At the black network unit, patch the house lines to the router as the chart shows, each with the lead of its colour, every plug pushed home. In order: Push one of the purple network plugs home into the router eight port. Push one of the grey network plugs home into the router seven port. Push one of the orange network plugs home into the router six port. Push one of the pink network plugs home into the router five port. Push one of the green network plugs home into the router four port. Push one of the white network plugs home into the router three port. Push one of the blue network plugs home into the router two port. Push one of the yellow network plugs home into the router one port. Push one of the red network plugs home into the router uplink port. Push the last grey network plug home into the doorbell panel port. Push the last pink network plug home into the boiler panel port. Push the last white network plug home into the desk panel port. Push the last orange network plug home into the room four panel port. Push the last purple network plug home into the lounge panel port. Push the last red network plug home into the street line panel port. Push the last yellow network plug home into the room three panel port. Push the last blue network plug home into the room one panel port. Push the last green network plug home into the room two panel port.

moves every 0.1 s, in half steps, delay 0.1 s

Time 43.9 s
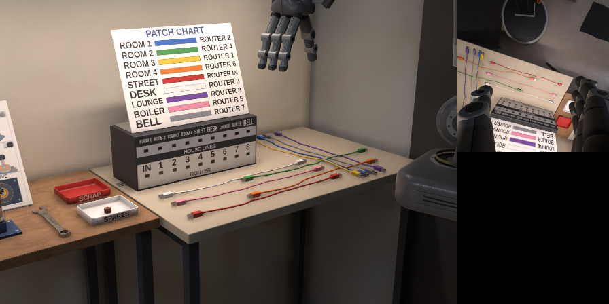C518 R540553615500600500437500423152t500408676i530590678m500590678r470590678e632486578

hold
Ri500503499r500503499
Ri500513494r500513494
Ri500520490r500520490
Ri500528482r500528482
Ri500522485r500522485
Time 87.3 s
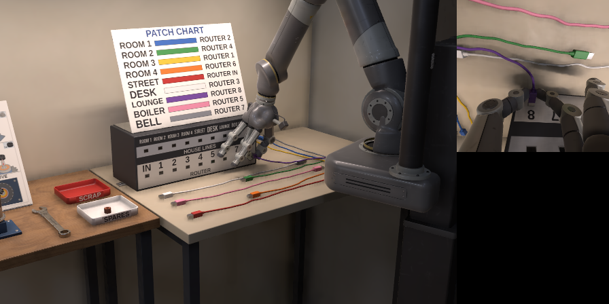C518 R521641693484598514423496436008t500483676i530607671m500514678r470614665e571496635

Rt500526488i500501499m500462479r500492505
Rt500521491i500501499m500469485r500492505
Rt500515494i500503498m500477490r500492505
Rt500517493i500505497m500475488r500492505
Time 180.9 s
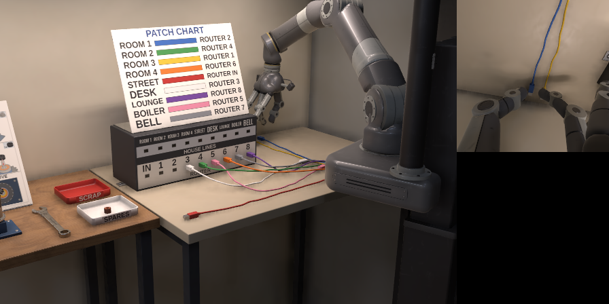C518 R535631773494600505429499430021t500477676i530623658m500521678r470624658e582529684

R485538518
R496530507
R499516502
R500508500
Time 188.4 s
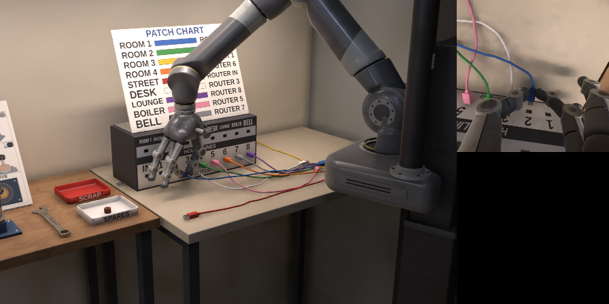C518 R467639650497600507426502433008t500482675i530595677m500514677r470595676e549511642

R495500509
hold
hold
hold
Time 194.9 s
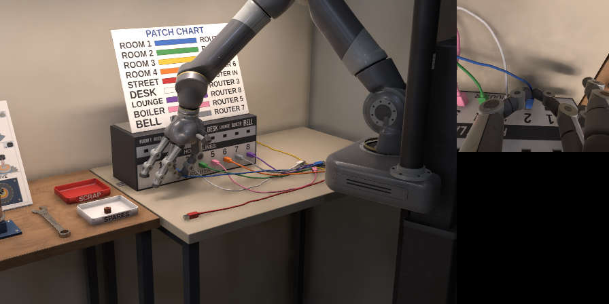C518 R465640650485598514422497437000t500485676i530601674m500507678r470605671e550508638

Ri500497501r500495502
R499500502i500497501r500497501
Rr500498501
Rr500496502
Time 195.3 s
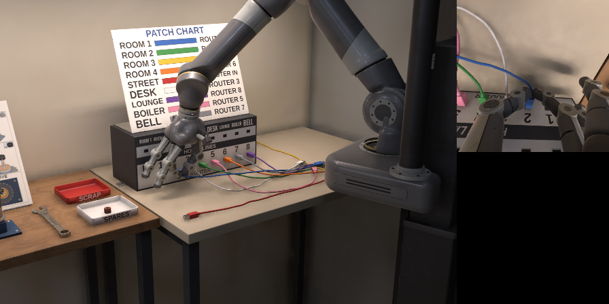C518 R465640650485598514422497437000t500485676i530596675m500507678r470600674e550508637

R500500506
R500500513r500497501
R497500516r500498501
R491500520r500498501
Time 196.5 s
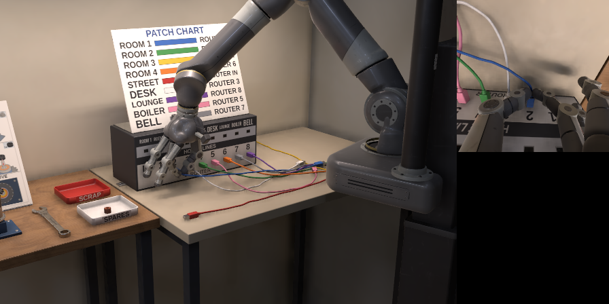C518 R465640652486598513422497437000t500485676i530595676m500508678r470594677e549509640

R503502499
R504502493
R506502494
hold
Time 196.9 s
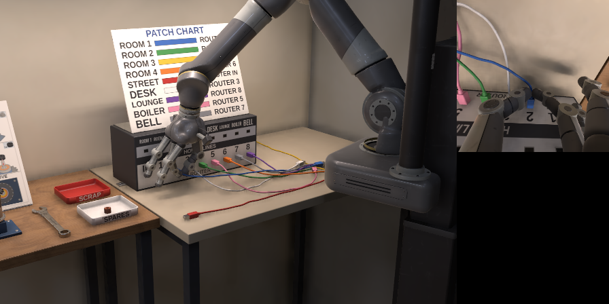C518 R466640652484598514422497437000t500485676i530595676m500507678r470594676e551508638

R501500496
hold
hold
Rt500526485i500505498m500461473r500506497
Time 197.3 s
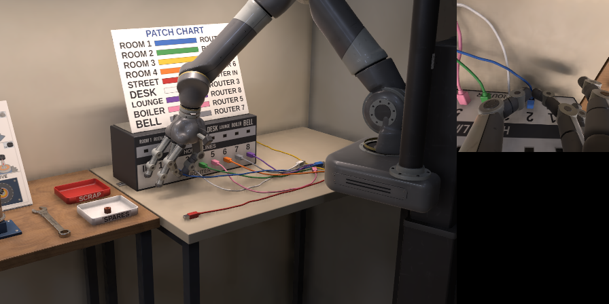C518 R466640651484598514422497437000t500485676i530595676m500507678r470594676e551507637

R503498497t500510494i500518490m500485490r500517491
R513488494t500495499i500527483m500509499r500527483
R527474488t500492500i500521487m500514500
R553466495498498499500t500491501i500515489m500516501r500515488
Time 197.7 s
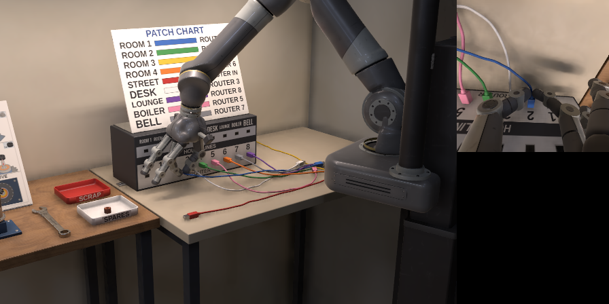C518 R467639651484598514422497437002t500484674i530614665m500510676r470614666e552507637

R573468516m500511502r500508494
R587480536499498497500t500497501m500503501
R594490547497498495500i500501499
R595496551497498497500
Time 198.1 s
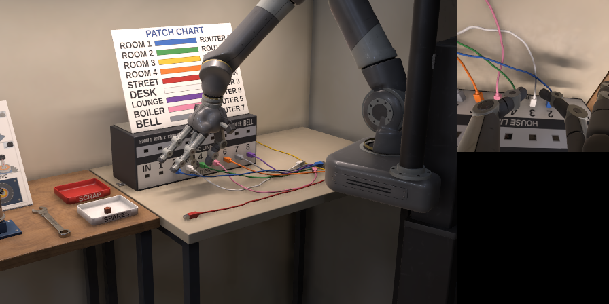C518 R484633655485598513423497436023t500476676i530625657m500522678r470625657e564499635

R595500557499498497500
R592500559499496497500
R588500559i500502498
R588500564499498496500
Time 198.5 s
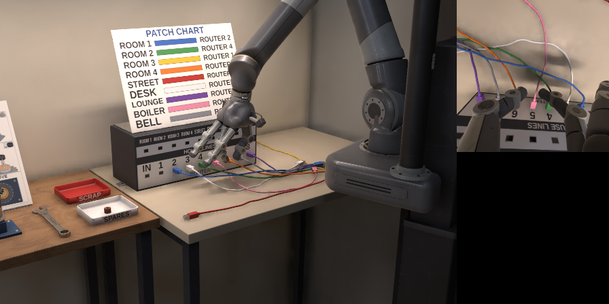C518 R505633667485598512425497434022t500477676i530623658m500521678r470625657e578494635

R588500566497498495500
R586498565
R586498565499498497500
R586500565499496496500
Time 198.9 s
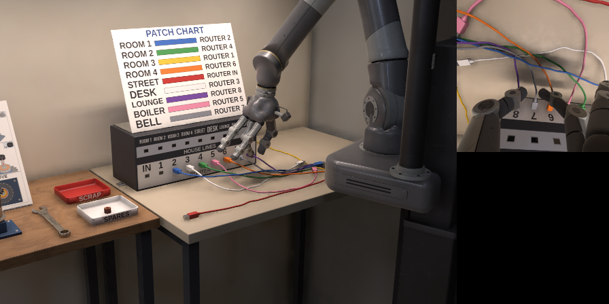C518 R524632681487599510426497433021t500477676i530623659m500521678r470625657e588492636

R584500569
R581500572499498497500
R578498575499498497500
R570498581499498497500
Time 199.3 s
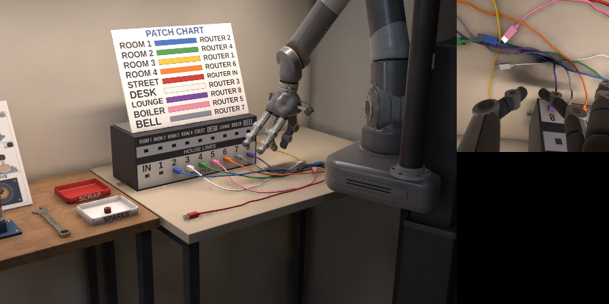C518 R543632697489599508428498431021t500477676i530623659m500521678r470625657e595492639

R561498588499498496500e529518546
R548498594
R536498601501498498500
R515498604501496498500
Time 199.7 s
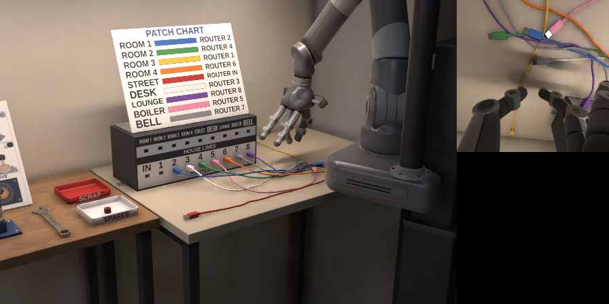C518 R556632717490599507429498430021t500477676i530623659m500521678r470625657e602496648

R494498606499498496500
R475498604499498496500
R460496600
R453496596501498498500
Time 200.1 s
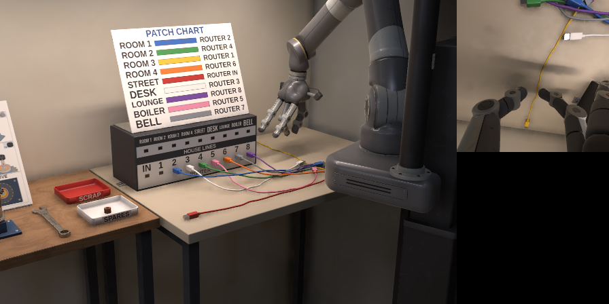C518 R554631740492600506430498428021t500477676i530623659m500521678r470625657e601506664

R445496593
R440496590501498498500
R433494585
R422498569503498499500
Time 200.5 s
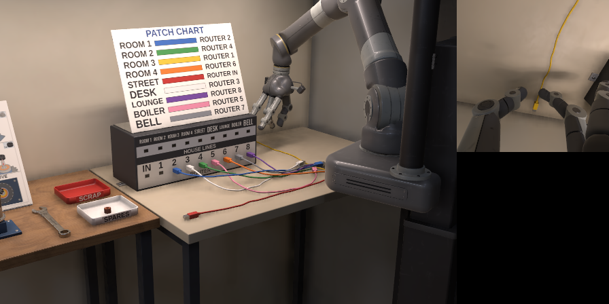C518 R542630760493600504432499427021t500477676i530623659m500521678r470625657e594519678

R414504547503498499500
R427518528
R452536516
R478538507
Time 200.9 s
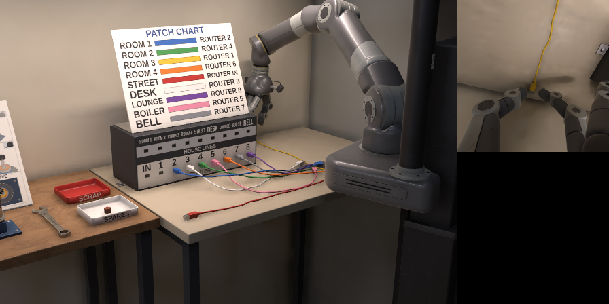C518 R526633770495600504432499426021t500477676i530623659m500521678r470625657e581534686

R492530504
R497516501
R499508497
R500502500
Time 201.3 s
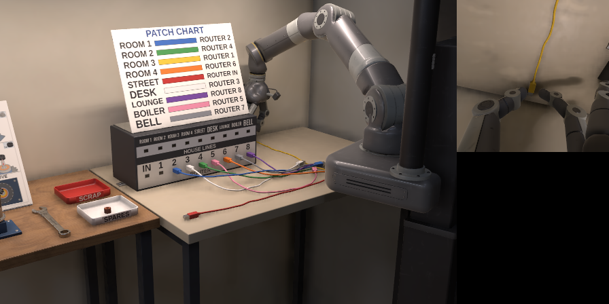C518 R524639771494600505432500426021t500477676i530623659m500521678r470625657e578539688

hold
hold
hold
R498512499500502500500
R496526499500506500500
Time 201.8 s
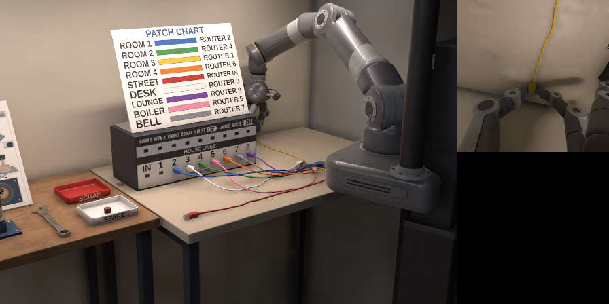C518 R524639771494600505432500426021t500477676i530623659m500521678r470625657e578539688

R496534499
R498532499
R502526501
R502518501
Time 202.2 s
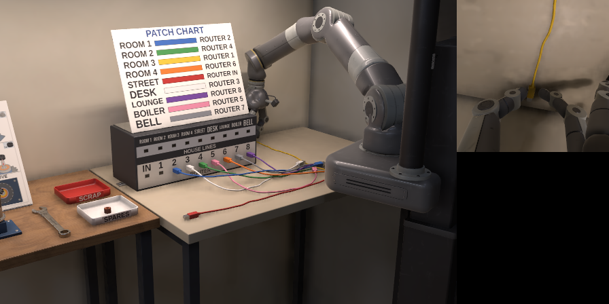C518 R523646771494600505430500428021t500477676i530623659m500521678r470625657e577542690

R500508500
hold
R500508500500500500500
Rt500504500i500502498m500495500
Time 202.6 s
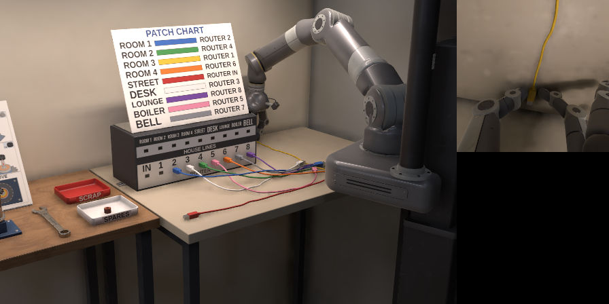C518 R523647771494600506430500428021t500477676i530623659m500521678r470625657e577542690

hold
Rt500505500m500495500
Rt500505500m500495500
Rt500505500m500495500
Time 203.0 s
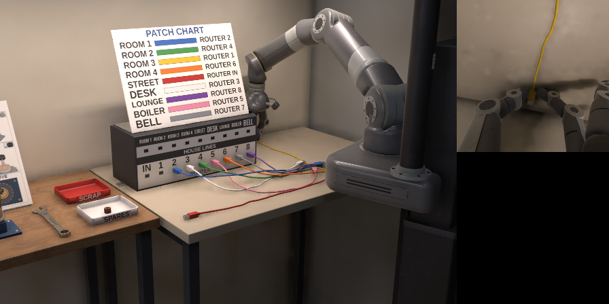C518 R524647771495600506430501428014t500479676i530622659m500517678r470625657e577542690

R497508497t500501500m500499500
Rt500504498i500501499m500493497r500498502
Rt500509496i500498502m500487494r500494505
R499506497t500512495i500494505m500483492r500493506
R499494497i500492507m500484493r500492506
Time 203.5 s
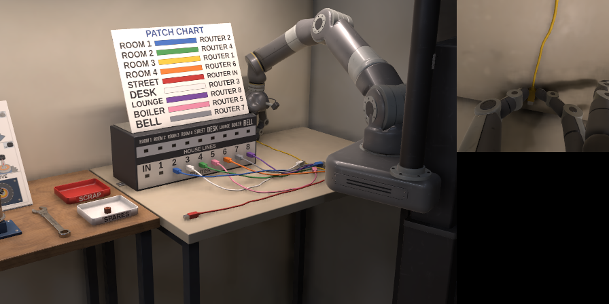C518 R524647771495600506430501428010t500481676i530620661m500514677r470622660e577542690

R499480497i500491507r500492506
R500468500i500493505r500492506
R500466500i500495504r500492505
R500480500r500492505
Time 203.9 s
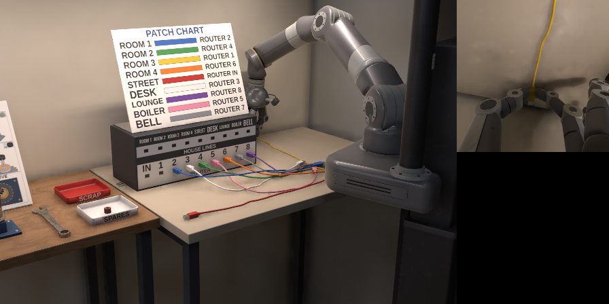C518 R523643771494600506430500428010t500481675i530611668m500514677r470612667e577540689

R500492500r500492505
Rr500492505
Rr500492505
hold
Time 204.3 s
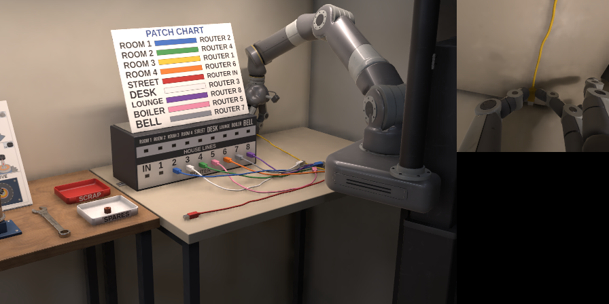C518 R523641771494600506430500428010t500481675i530607671m500514677r470603673e578539688

R500492500t500517493i500503498m500476489r500498501
R501472498t500525488m500465480
R504446495i500502498m500464480
R509424486i500501499r500499500
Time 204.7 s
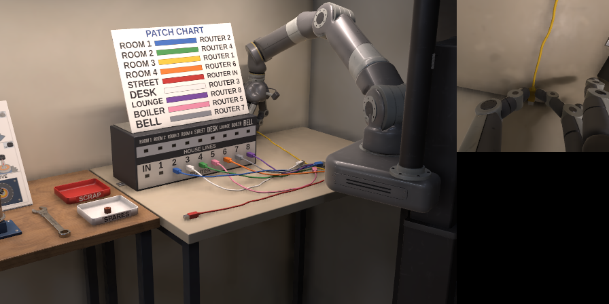C518 R523637771494600506430500428008t500482675i530608671m500514677r470599675e578538688

R516408478r500498501
R520402471501502498500r500497501
R526406460
R531414447
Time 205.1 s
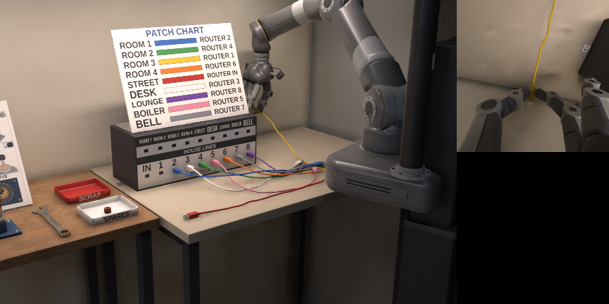C518 R527617765495600507430501429008t500482675i530604673m500514677r470597675e581526681

R538428433r500498501
R544444420e544428433
R545458412498502499500
R545472405
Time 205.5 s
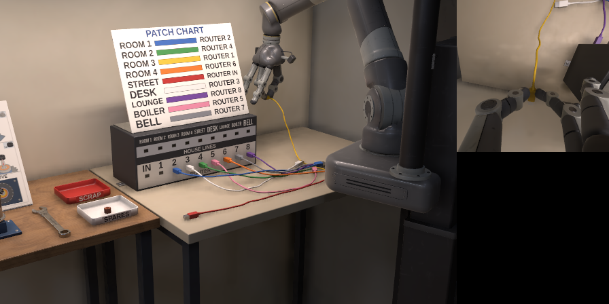C518 R536602750495600507429501429008t500482675i530604673m500514677r470595676e590509667

R544484401
R543490398
R535496398499502497500
R519502394
